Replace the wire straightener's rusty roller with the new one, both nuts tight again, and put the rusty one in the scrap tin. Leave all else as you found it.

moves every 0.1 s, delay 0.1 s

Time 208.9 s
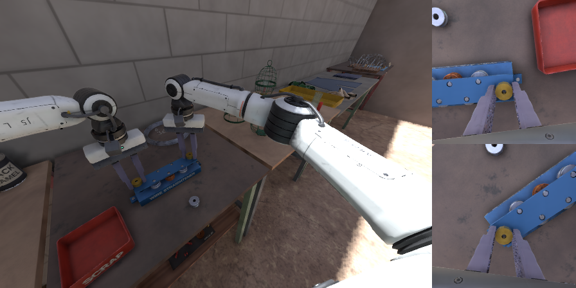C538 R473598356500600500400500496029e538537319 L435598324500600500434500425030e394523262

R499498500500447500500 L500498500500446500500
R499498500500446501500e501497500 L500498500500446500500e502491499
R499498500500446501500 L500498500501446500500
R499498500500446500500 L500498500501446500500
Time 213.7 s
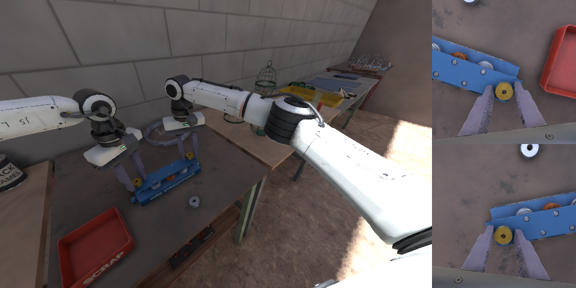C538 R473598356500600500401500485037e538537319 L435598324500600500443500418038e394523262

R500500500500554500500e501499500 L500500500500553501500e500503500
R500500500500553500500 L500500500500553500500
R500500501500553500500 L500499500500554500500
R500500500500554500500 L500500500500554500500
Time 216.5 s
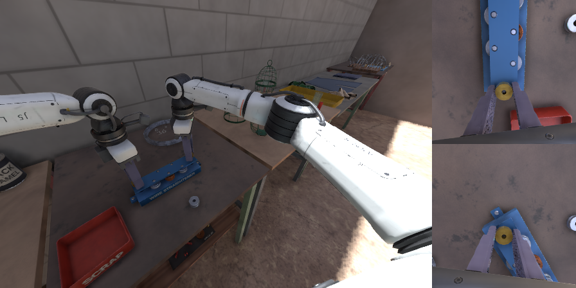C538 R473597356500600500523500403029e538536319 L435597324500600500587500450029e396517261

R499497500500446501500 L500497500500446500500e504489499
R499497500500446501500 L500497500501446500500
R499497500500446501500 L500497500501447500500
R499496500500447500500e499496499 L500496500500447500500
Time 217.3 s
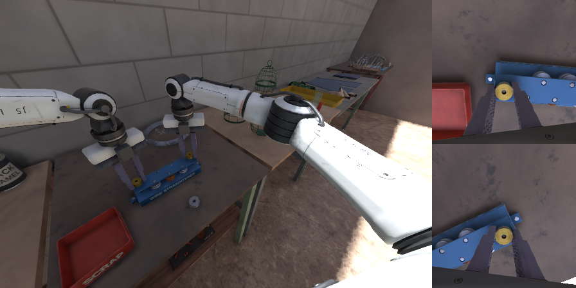C538 R473597356500600500595500531029e538536318 L435597324500600500542500591029e400510261

R500496499500449501500e500498501 L500496500500450501500
R500495500500465500500 L500496500500466501500
R500495500500483500500 L500495500501483500500
R500500499500494500500 L500500499500494500500
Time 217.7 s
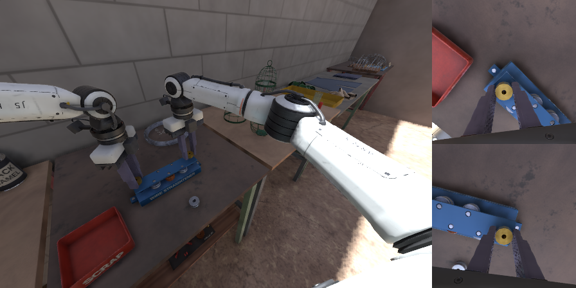C538 R473596357500600500566500576029e538535319 L435596325500600501490499599029e401506261

hold
hold
L500500499500500500500
hold
hold
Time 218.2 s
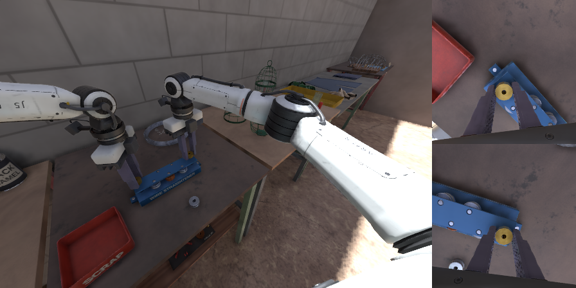C538 R473596356500600500565500576029e538536319 L435596324500600500489500599029e401506261

hold
L500499500
hold
R501499499
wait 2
R500492499500507500500 L500491499500508500500
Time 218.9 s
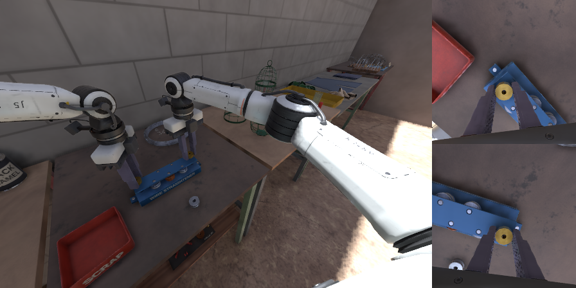C538 R473596356500600500565500576029e539536319 L435596324500600500489500599029e402506261

R502485500500515500500 L502484497500515500500
R508485500500517500500 L506486491500518500500
R516490501500517500500 L512492485500518500500
R522495502499517500500 L517496480500518500500
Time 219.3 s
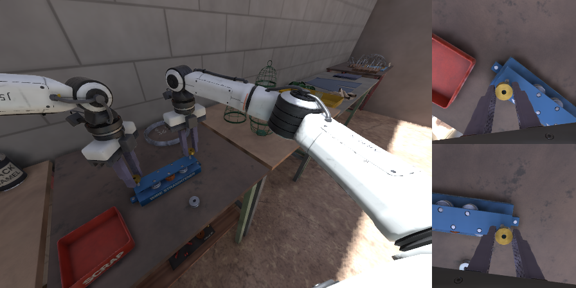C538 R476591356500600501579500561029e540534319 L437591322500600500511500599029e401505259

R525498502499516500500 L519498476500518500500e498491492
R526500501500516500500 L520501474500518500500
R526502501500517500500 L520505474499517500500
R523508502499517499500e521502501 L517513479499517499500
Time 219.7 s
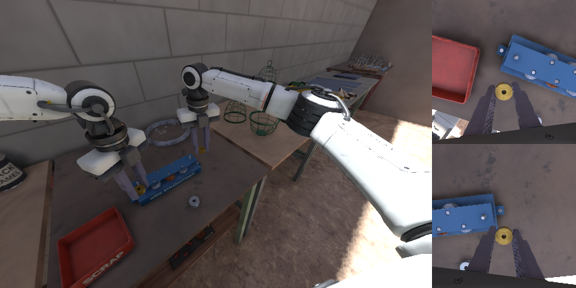C538 R488591357499600500594500535029e554535321 L447591309499600501541500591029e399501256

R520514502499516499500e519504500 L511523486499518500500
R513519501500516500500e516509500 L506530492499518500500
R507523500500517500500e509510500 L502531497500518500500
R502525500500517499500 L500528500500518499500
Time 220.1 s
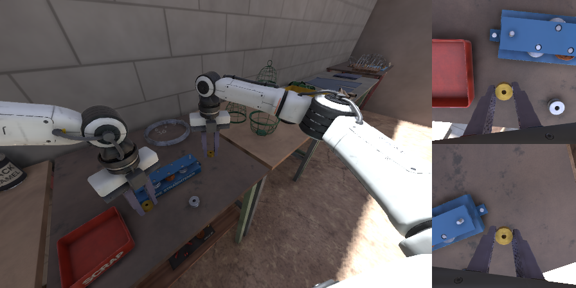C538 R494597357500600500599500513029e559536321 L450602305500600500562501578029e399505258

R500525500500516500500 L500525500500516499500
R500524500500516500500 L500518500501510500500
R501521500500516500500 L500512500501504501516
R500515500501510500500 L500505500500501500500
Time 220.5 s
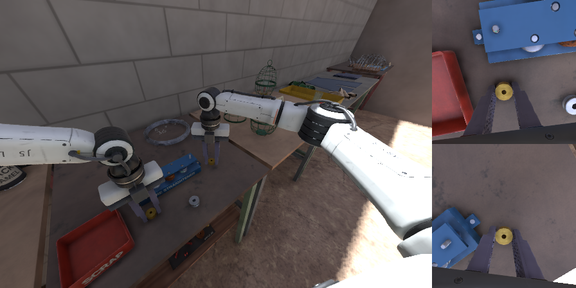C538 R495609357500600499599500484029e560542321 L450612305500600500577500564029e398511261

R500509500501503500517
R499505500 L499500500500500500500
L500500500
hold
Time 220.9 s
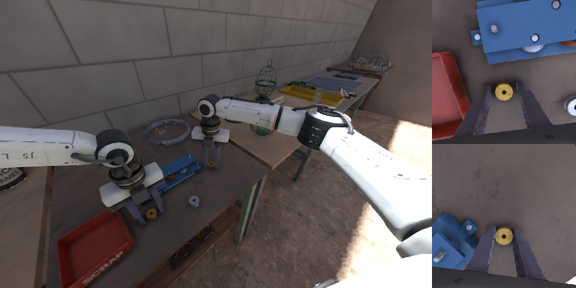C538 R495612358500600500598500482046e560544321 L450612305500600500577500564045e398512261

hold
hold
R500489500500501500500 L500491500
R500477500500504500517 L500480500
R500465500500509500500 L499471499
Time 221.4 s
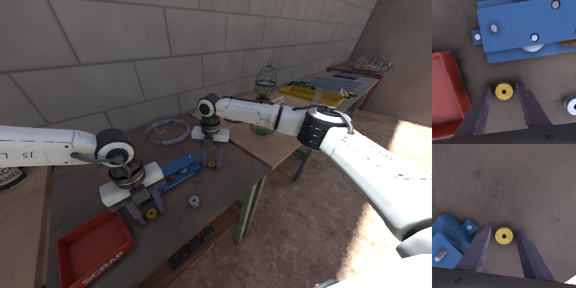C538 R494609358500600500598500480046e560542321 L450609305500600500577500564045e398510260

R498459499500512500500 L496465497500500500497e496482487
R486462494500514500500 L490467491e491482482
R473471488499514500500 L485473487
R463485484500514500500 L484482487
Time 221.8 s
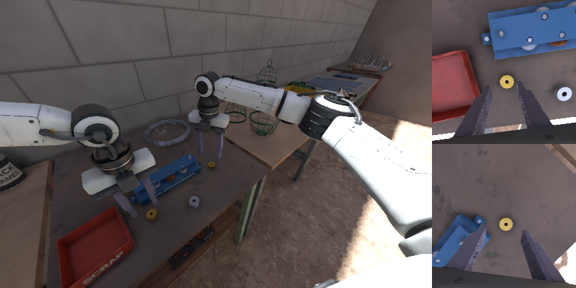C538 R492594357500600500593500465063e558536321 L447597303500600500577500564045e395505255

R457498481500514500500 L488489490
R455504480500514500500e462497494 L494495495
R456505481500514500500
R457504482500514500500
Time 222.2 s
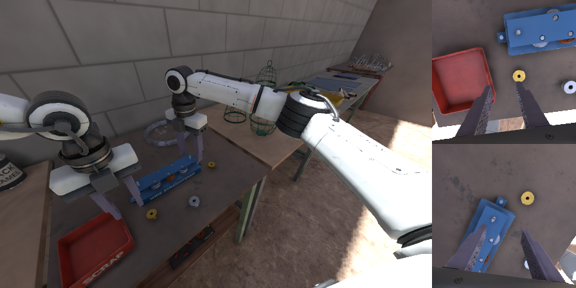C538 R471591347500600500582500443063e538533319 L442591299500600500577500564042e391502248

R461504483500514500500 L500500500
R469503487500514500500
R479502491500513501500
R489501495501508501500
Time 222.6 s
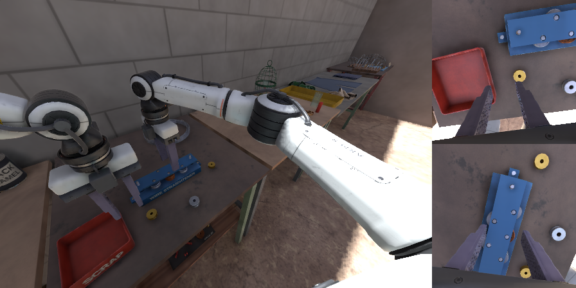C538 R456593341501600499567499426063e524534314 L442591299500600500577500564042e391502248

R497500499
R500499501500500500500
hold
R500500500
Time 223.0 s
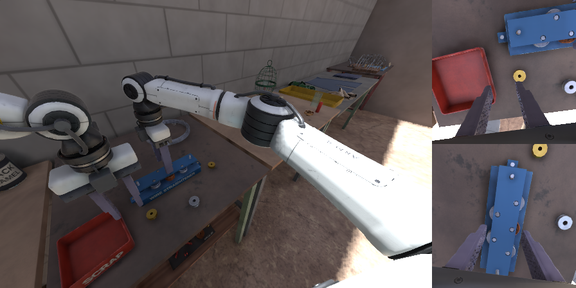C538 R454593340500600500564500423063e524534313 L442591299500600500577500564042e391502248

R500502500
R501508500
R501513500
R500513500
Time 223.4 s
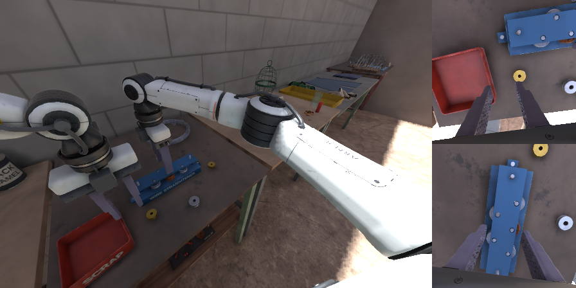C538 R454595340500600500564500423063e524536314 L442591299500600500577500564042e391502248

R500512500
R500510500
R500508501
R500505501
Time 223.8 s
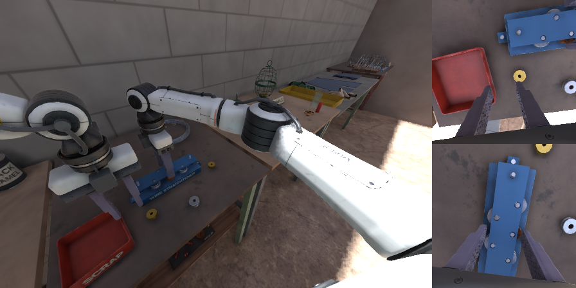C538 R454600340500600500564500423063e524538314 L442591299500600500577500564042e391502248

hold
hold
R500500500500500500477
hold
hold
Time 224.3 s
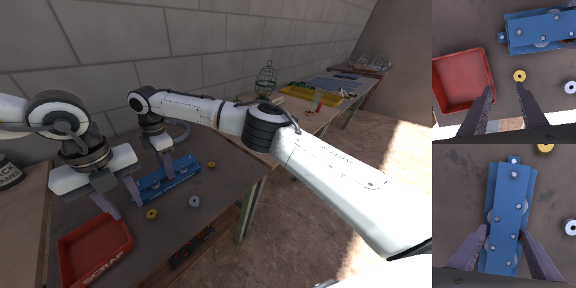C538 R454601340500600500564500423055e524538314 L442591299500600500577500564042e391502248

hold
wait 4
R500496500
R500492500
R500487500
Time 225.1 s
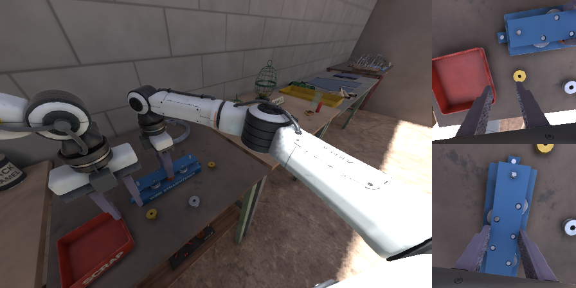C538 R454600340500600500564500423050e524538314 L442591299500600500577500564042e391502248

R500485499e501489499
R500482499 Le501499500
R500483500
R500489500
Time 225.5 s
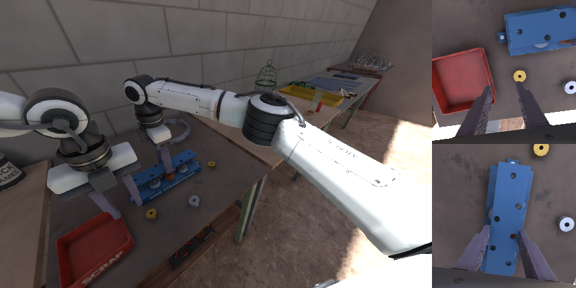C538 R454593340500600500564500423050e524533313 L442591299500600500577500564042e391502248

hold
hold
hold
R505492504
R511488509 L501500502
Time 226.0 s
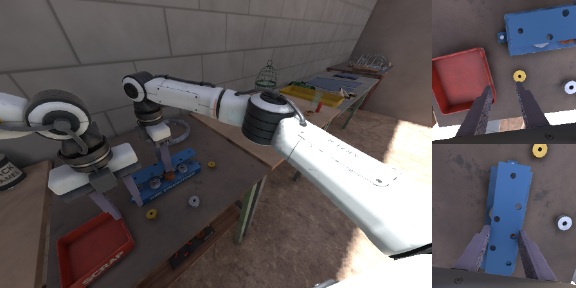C538 R455593340500600500564500423050e525532314 L442591299500600500577500564042e391502248

R522490517 L504501511
R531495523 L508501522
R537498528 L512502532
R538499529 L515503538
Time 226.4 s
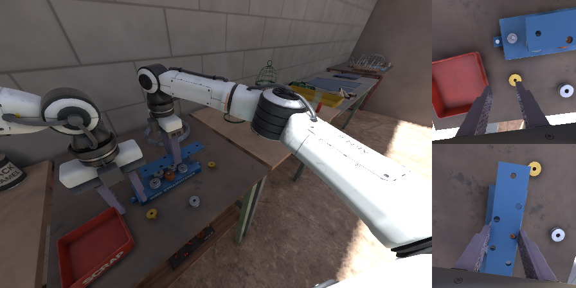C538 R463589347500600500564500423050e531532316 L444591304500600500577500564042e394503252

R537498528 L516503541
R537497528 L516502541
R538497529 L515502540
R538498529e518496503 L515503539
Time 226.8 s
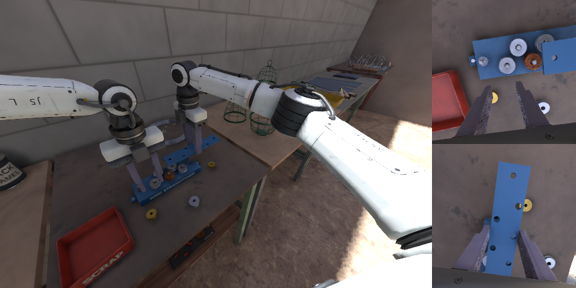C538 R482589362500600500564500423050e545533320 L452593324500600499577501564042e409509267

R536498528 L512502532
R534497526 L508501523
R528497520 L504501512
R519498514
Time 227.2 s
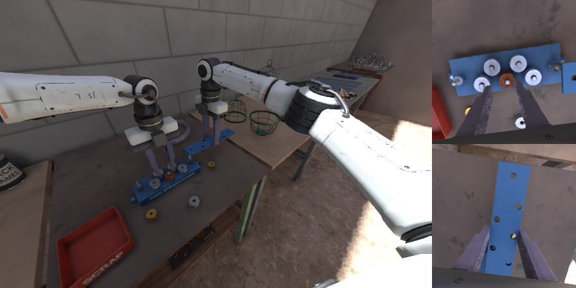C538 R498589374500600499564500423050e550532320 L457594337500600499577500564042e419514273

R510498507 L500500500
hold
L500499500
R499498500
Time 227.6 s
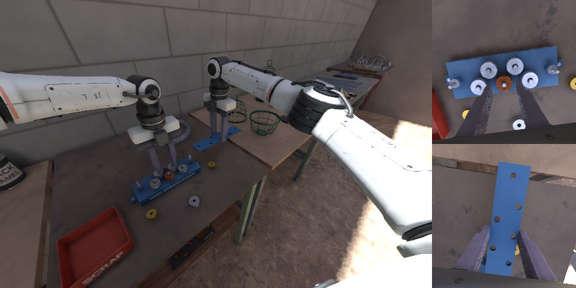C538 R502589377500600500564500423050e551532321 L457594337500600500577500564042e419514273

hold
hold
L500508500
L500516500
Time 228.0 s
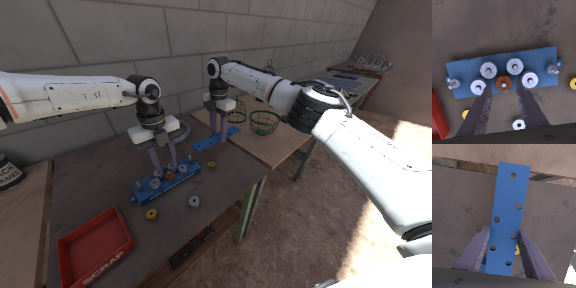C538 R502589377500600500564500423050e550532321 L457594337500600500577500564042e418515274

L500518500
L499516500
L500515499
L500513499
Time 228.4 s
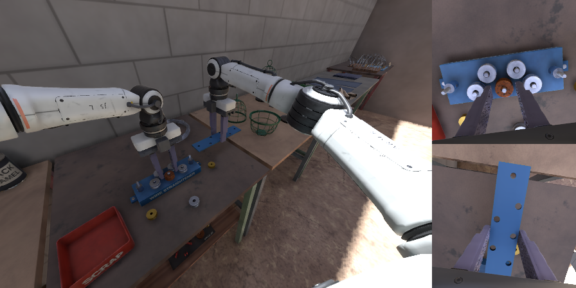C538 R502589377500600500564500423050e551532321 L457602337500600500577500564042e418518275

L500508500
hold
hold
L500499500500500500481
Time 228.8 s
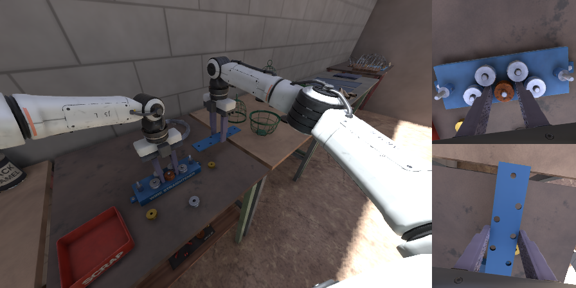C538 R502589377500600500564500423050e551532321 L457605337500600500577500564042e418519275

hold
hold
L500500499
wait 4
L500491499
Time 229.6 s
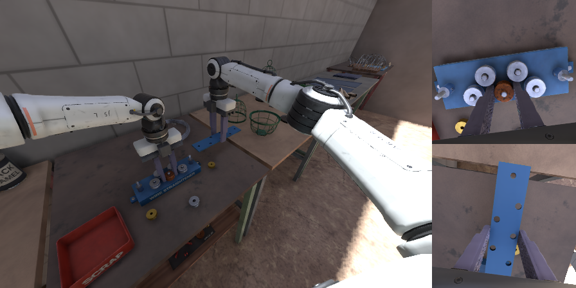C538 R502589377500600500564500423050e551532321 L457604337500600500577500564034e418519275

L500481499
L500475499
L499475498
L496479493
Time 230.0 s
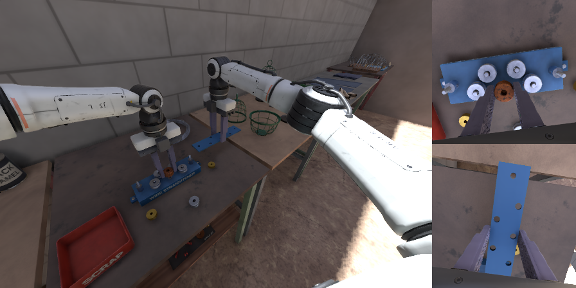C538 R502589377500600500564500423050e550532321 L457597337500600500577500564034e418515274

L491484485
L483491474e474483481
L476496464e466483475
L472499458e463486470
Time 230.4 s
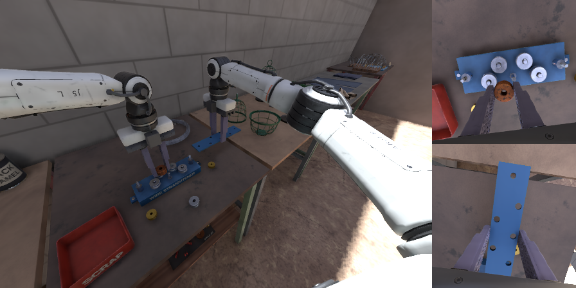C538 R502589377500600500564500423050e551532320 L451591328500600501577500564034e407508265

L471499456
L471499455
L471499455
L471500455
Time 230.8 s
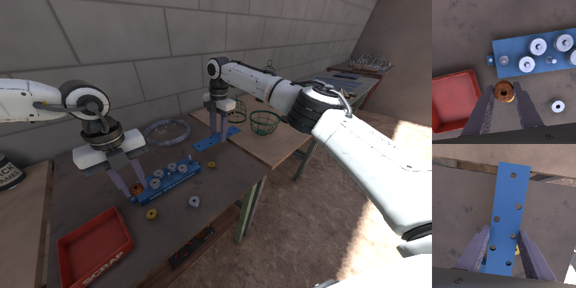C538 R502589377500600500564500423050e551532321 L438591309500600501577499564034e390504249

L471501455
L472503457
L474506462
L483513475
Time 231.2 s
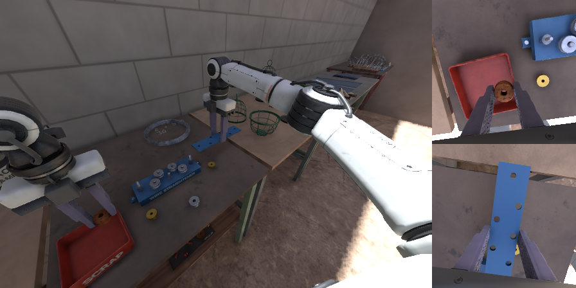C538 R502589377500600500564500423050e551532321 L427592292500600501577499564034e380506235

L492517488e495505493
L498512497
L500503500
hold
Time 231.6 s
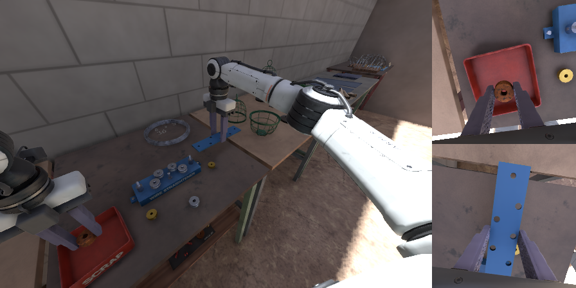C538 R502589377500600500564500423050e551532320 L422598285500600500577500564034e377509229

hold
L500511500e497510503
L500522500e495518506
L500527499e496517507
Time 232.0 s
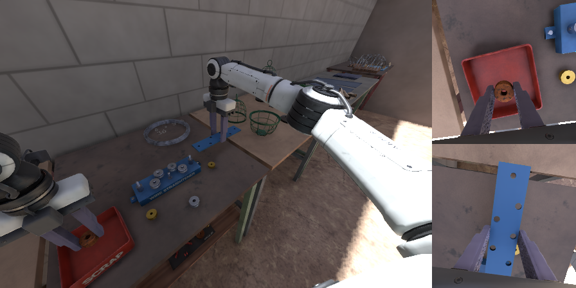C538 R502589377500600500564500423050e551532321 L422602285500600500577500564034e375513231

L500525500
L500519500
L500512500500500500512
hold
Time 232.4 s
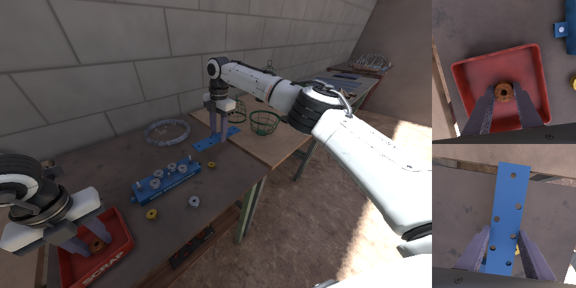C538 R502589377500600500564500423050e551532321 L422611285500600500577500564034e375517233

L500501499
hold
hold
hold
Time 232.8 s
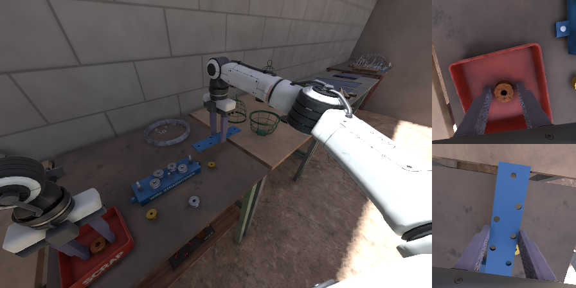C538 R502589377500600500564500423050e551532321 L422612285500600500577500564046e375517233

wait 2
L500488500
L501475501
L510469505
L521471511500500500506
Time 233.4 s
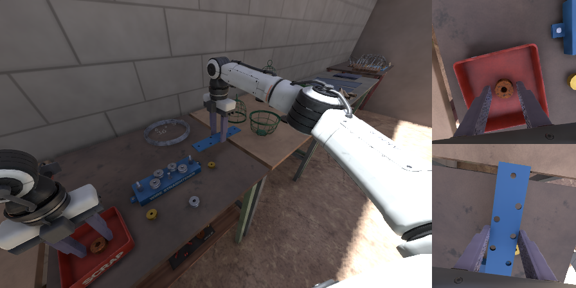C538 R502589377500600500564500423050e551532321 L423605285500600500577500564046e376514232

L534482517e521483529
L543494522e529486540
L547500524
L547500524
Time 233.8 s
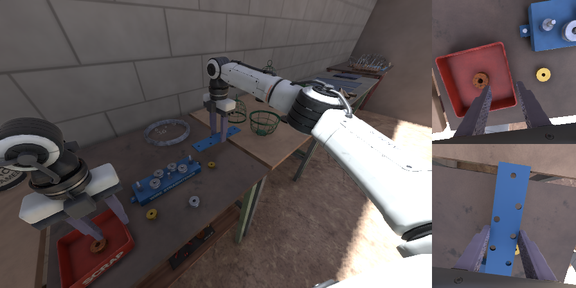C538 R502589377500600500564500423050e551532321 L436598292500600500577501564049e384508243

L547500524
L547500524
L547500524
L546500524
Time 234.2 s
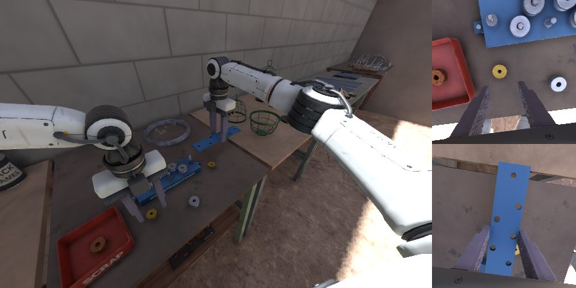C538 R502589377500600500564500423050e551532321 L460598304500600499577501564052e405508264

L544501523
L541502522
L529507515
L516511508
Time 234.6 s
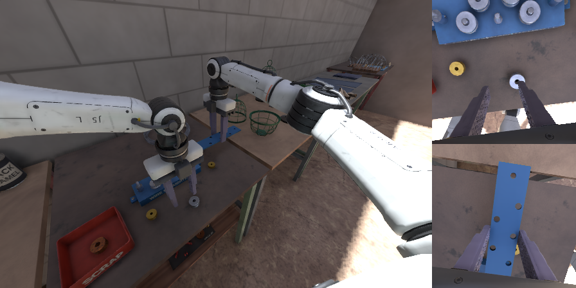C538 R502589377500600500564500423050e550532320 L479599314500600499577501564052e421512274

L506508504
hold
L500500500
hold
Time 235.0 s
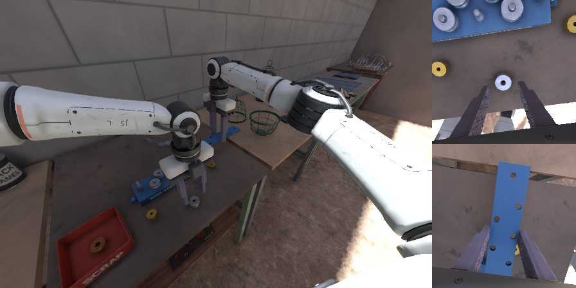C538 R502589377500600500564500423050e551532321 L482602316500600500577500564052e423513275

L499501500
L498508501
L498515501e502504502
L499517501
L500515501
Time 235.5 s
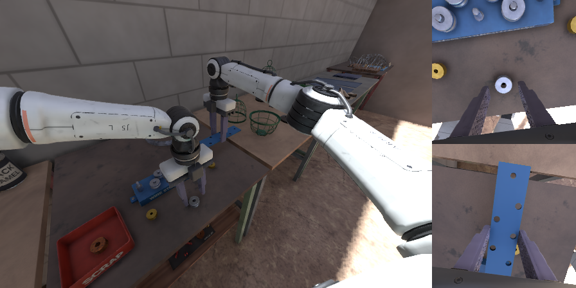C538 R502589377500600500564500423050e551532321 L481606316500600499577500564052e423515275

L500514500
L500513500
hold
L500502500
